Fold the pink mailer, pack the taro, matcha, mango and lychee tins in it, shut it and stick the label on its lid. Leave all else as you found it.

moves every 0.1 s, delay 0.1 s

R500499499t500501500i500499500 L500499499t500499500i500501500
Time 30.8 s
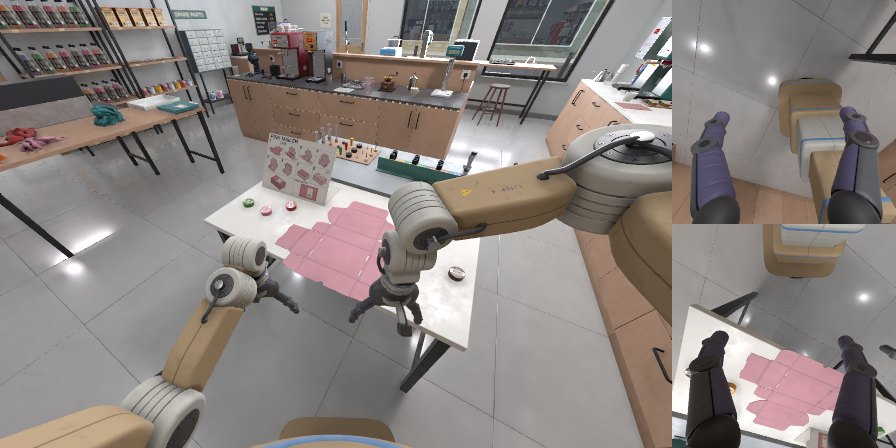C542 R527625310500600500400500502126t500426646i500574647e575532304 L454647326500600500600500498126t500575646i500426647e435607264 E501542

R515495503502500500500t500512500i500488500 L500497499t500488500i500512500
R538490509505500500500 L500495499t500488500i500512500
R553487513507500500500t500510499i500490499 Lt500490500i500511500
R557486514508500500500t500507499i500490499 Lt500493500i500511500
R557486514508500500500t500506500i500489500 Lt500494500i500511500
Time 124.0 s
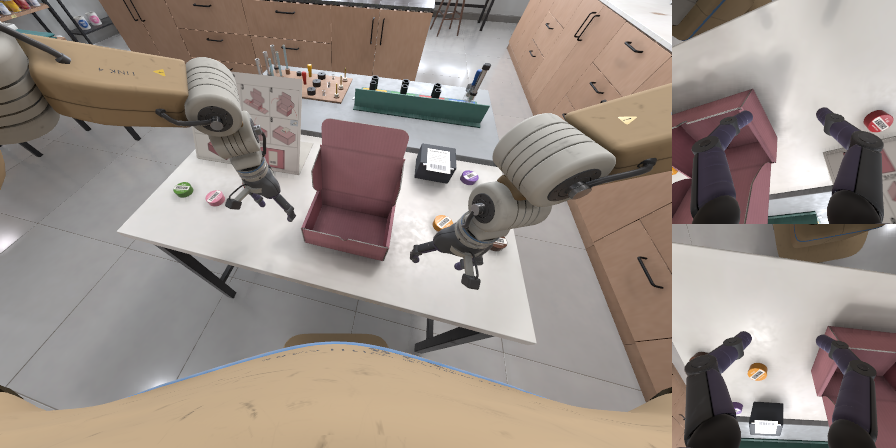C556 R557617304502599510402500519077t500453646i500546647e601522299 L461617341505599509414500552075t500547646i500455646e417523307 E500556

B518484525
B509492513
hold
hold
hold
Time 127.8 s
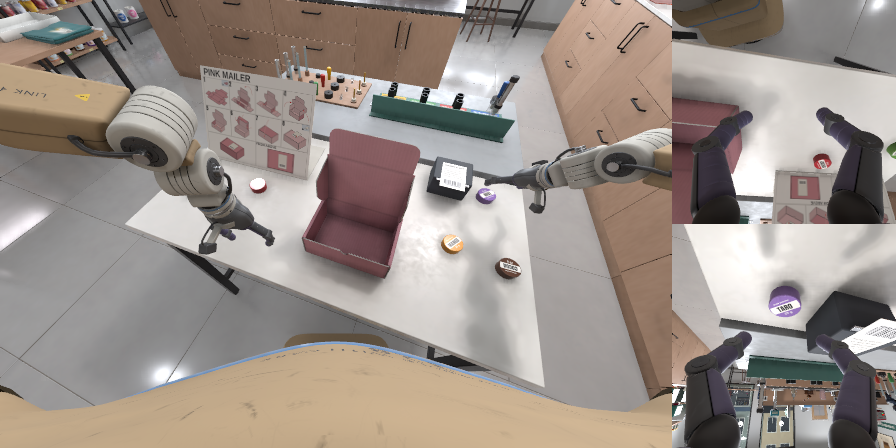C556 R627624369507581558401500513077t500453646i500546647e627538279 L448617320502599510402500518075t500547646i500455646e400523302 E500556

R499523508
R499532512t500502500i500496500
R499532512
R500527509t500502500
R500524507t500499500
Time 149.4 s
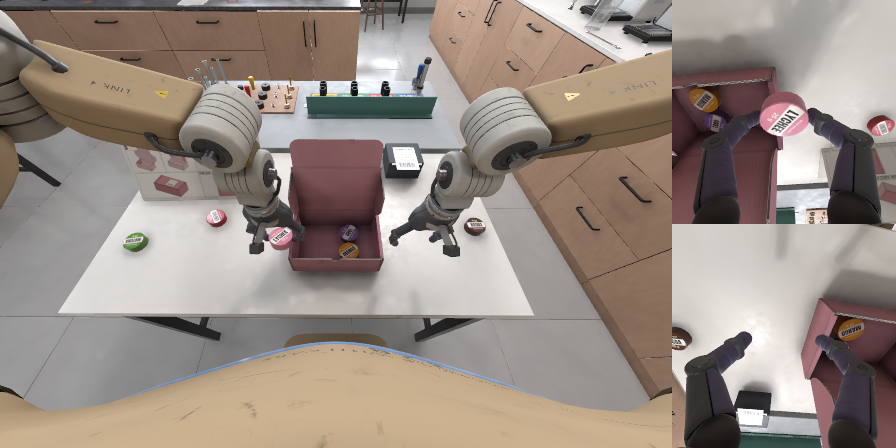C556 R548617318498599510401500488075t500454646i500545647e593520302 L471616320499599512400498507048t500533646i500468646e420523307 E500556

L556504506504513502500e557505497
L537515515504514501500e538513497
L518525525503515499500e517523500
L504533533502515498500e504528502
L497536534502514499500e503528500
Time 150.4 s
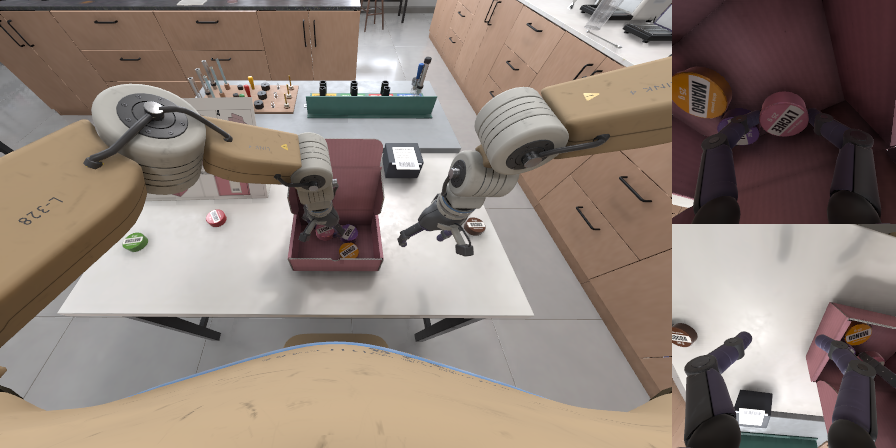C556 R551617318498599510401500485075t500454646i500545647e597520300 L492641340504598518411495545049t500533646i500468646e448541306 E500556

Lt500501500i500499500
Lt500503500i500497500
L498498499500501500500t500505500i500495500
Lt500506500i500494500
L499499499t500503500
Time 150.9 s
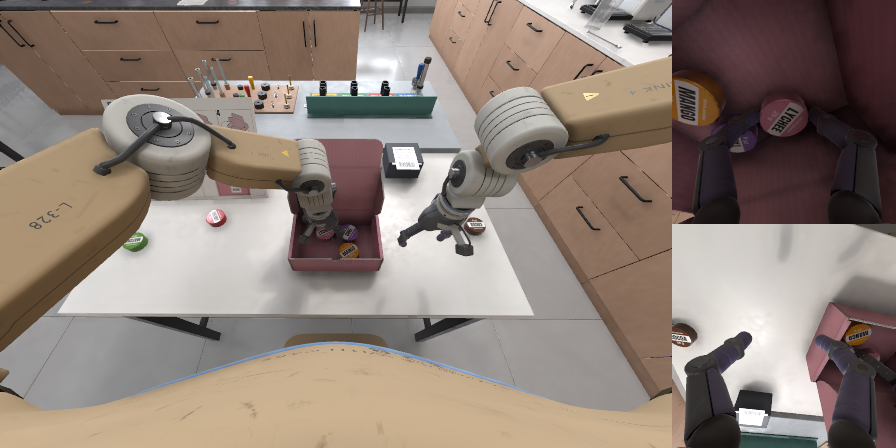C556 R551617318499599510401500485075t500454646i500545647e597520300 L492643341504598519411495546058t500538646i500464646e449543306 E500556

Li500498500
hold
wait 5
R498498499 L497498498
hold
hold
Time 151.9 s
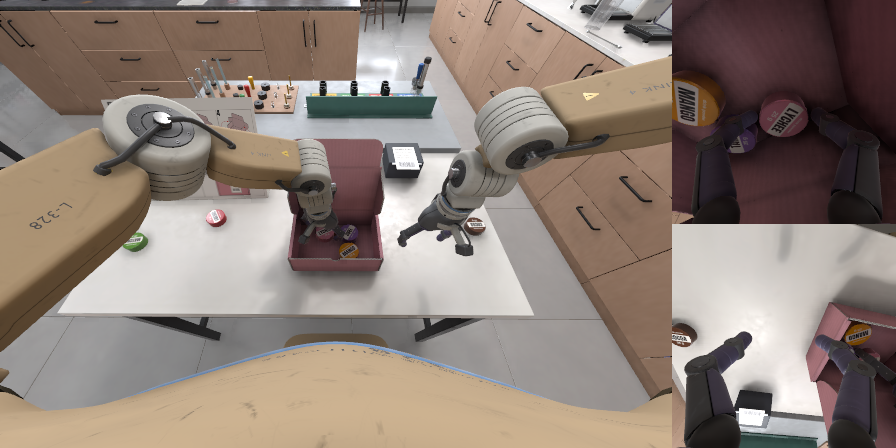C556 R551617318498599510401500485075t500454646i500545647e597520300 L491643340504598519411495546063t500540646i500461646e448543306 E500556

L499499499
hold
L499496498500499500500
L499479493500496499500
L499462485499492499500
L500456471497483499500
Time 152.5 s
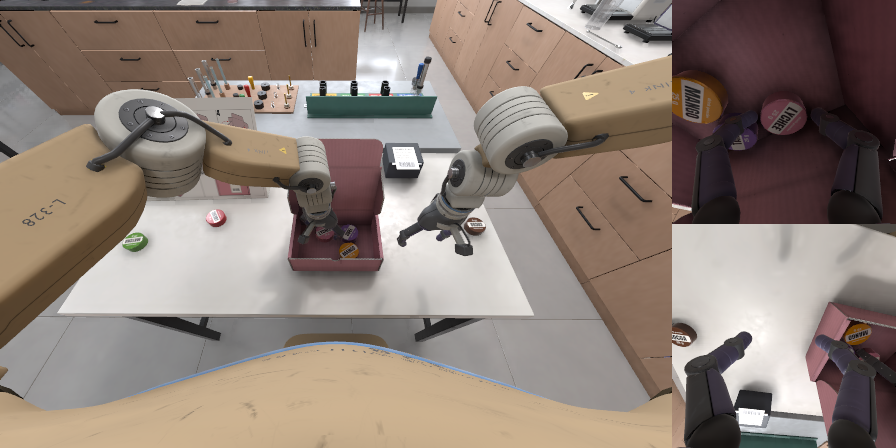C556 R551617318498599510401500485075t500454646i500545647e597520300 L491639339504598519410496543063t500540646i500461646e447541307 E500556

Re499501501 L499456460496474498500t500506500i500494500e492474501
L491460459496473498500t500507500i500493500e487474501
L479469466496478499500e482474500
L460481478496487500500e465482501
L443491489i500499500e448490500
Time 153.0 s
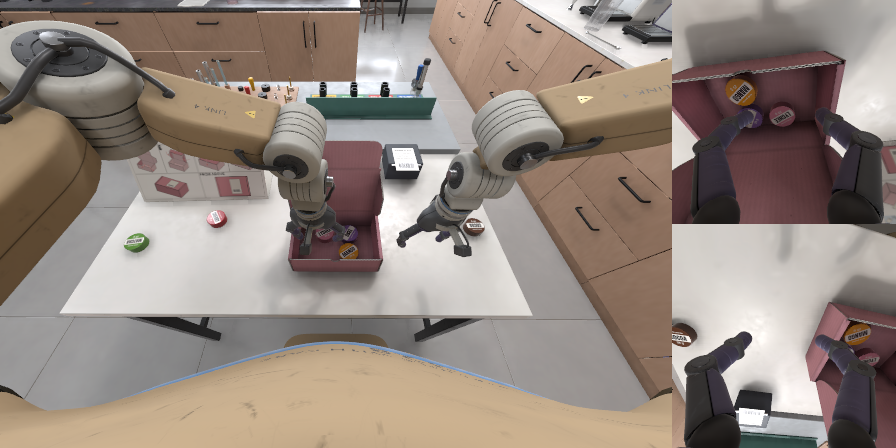C556 R551617318498599510401500485075t500454646i500545647e597521301 L487619322501599515400500505075t500546646i500455646e439527308 E500556

L436495495498498500500
L435497496498497500500
L436499499499494501500
L435500502501490502500
L436500504502488502500e450500479
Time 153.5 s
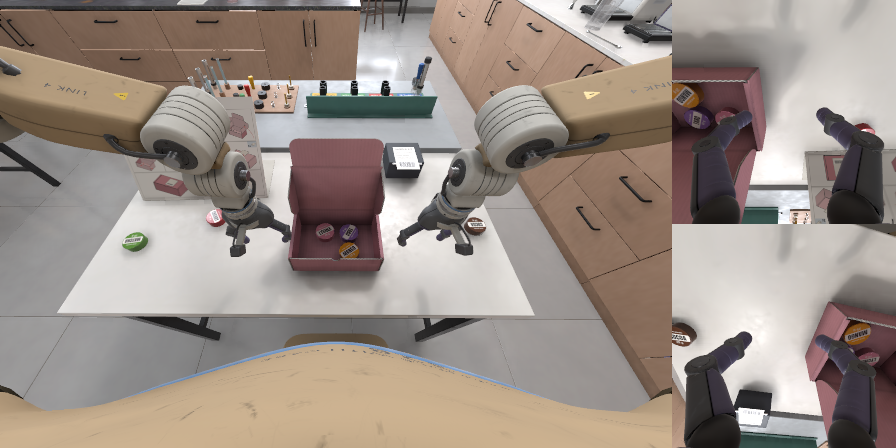C556 R551616318499599510401500485075t500454646i500545647e597520300 L455616320500599512400501497076t500547646i500454646e408523305 E500556

L437500504502488501500e454501475
L436501504502488501500e455504471
L437501504503488502500e459505469
L437500504503488502500e463505467
L438500505503488502500
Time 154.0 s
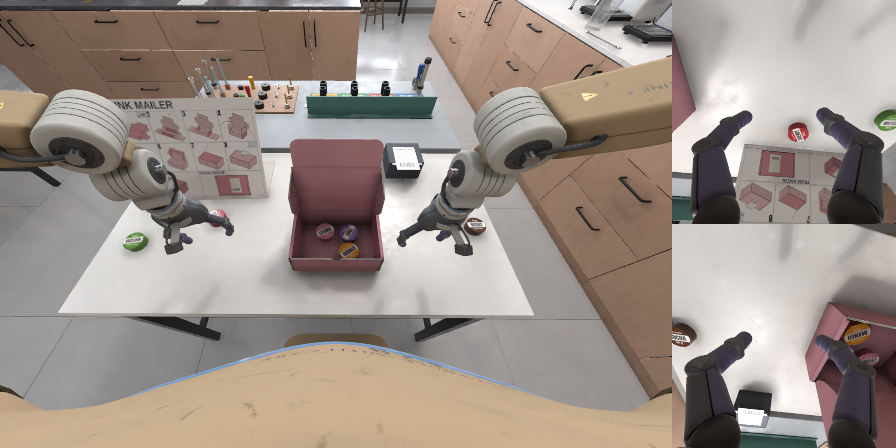C556 R551617318499599510401500485075t500454646i500545647e598521300 L419617323495599516403499474076t500547646i500454646e381525289 E500556

L438500505503488502500
L439500504503489502500
L439500504503489502500
L438500504503488502500
L438500504503488502500
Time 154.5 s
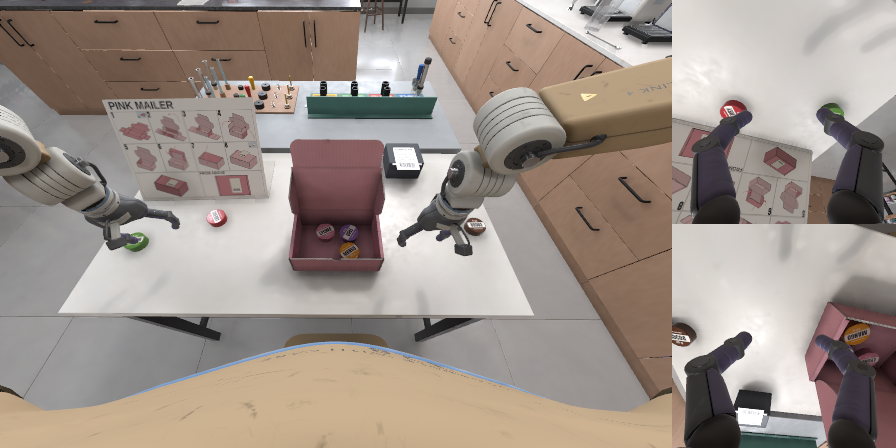C556 R551617319499599510401500485075t500454646i500545647e598521300 L385618326490598519411499454076t500547646i500454646e366530271 E500556

L440501505503489502500
L454508509502492501500
L470514511501495501500
R501499499 L486510508
L498502503
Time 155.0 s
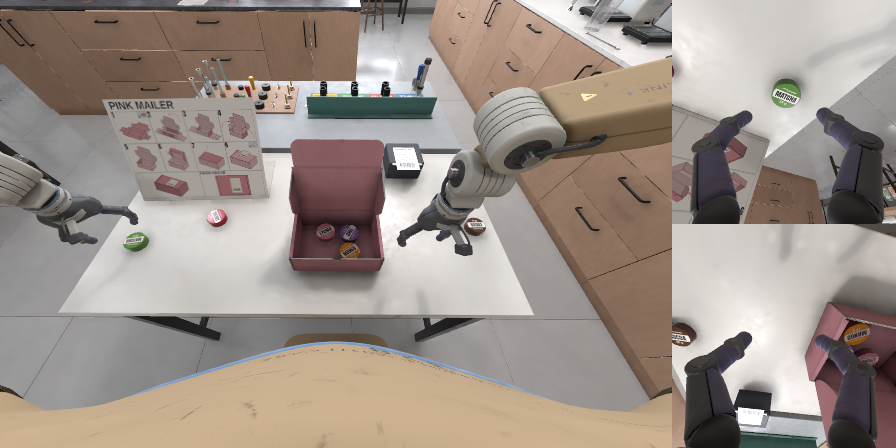C556 R551617319499599510401500485075t500454646i500545647e598521301 L357623331485597520421500439076t500547646i500454646e364533267 E500556

L502498500501500501500
hold
L501501499
L498515503
L494529507t500496500i500504500
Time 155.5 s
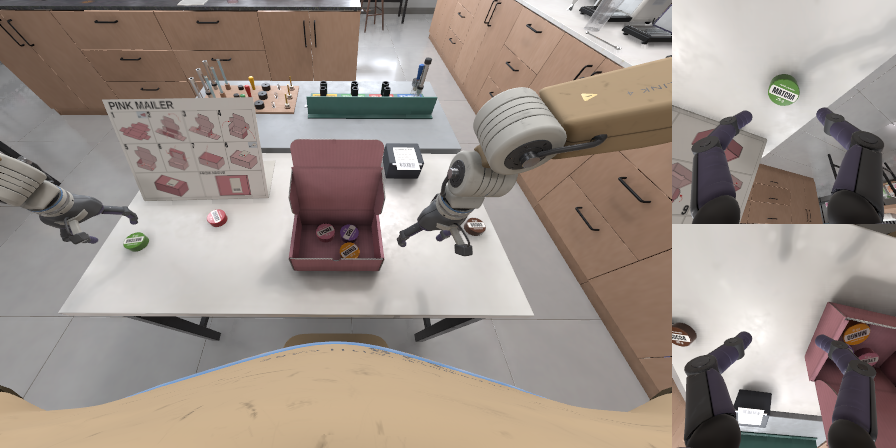C556 R551617319499599510401500485075t500454646i500545647e598521301 L355624332484597520421500439076t500547646i500454646e364534268 E500556

L494533507i500506500
L496530505i500503500
L497526503t500495500i500507500
L499521501t500494500
L500510501t500488500i500512500
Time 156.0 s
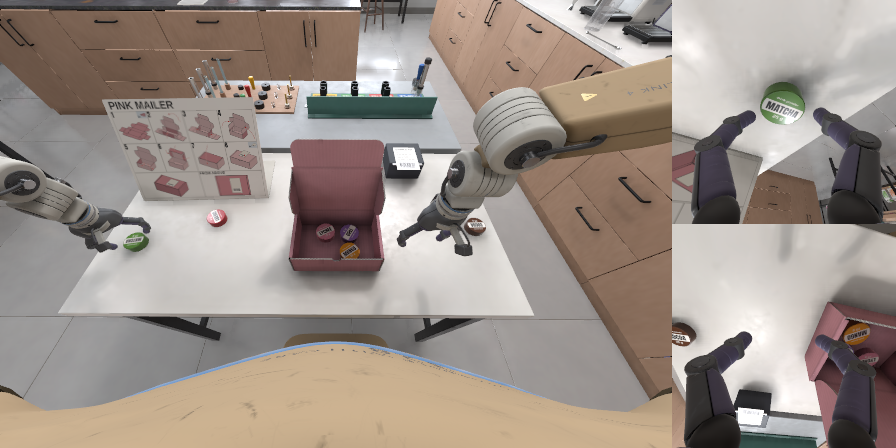C556 R551617318499599510401500485075t500454646i500545647e598521300 L352641335484597520421500439066t500542646i500459646e368542275 E500556

Lt500488500i500512500
Lt500488500i500512500
Lt500499499i500504499
Lt500495498i500511497
L501499499t500491497i500517495
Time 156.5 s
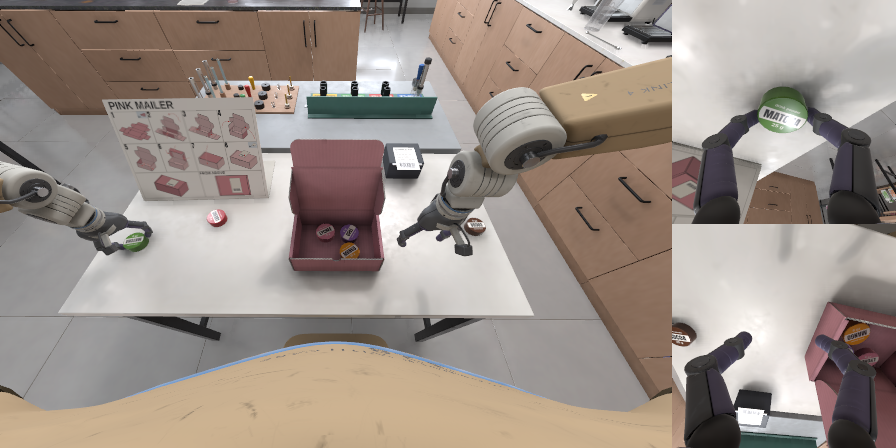C556 R551617318499599510401500485075t500454646i500545647e598521300 L352644336484597520421500439050t500533647i500466647e369544276 E500556

Lt500489498
Lt500487497i500517496
hold
hold
Lt500488498
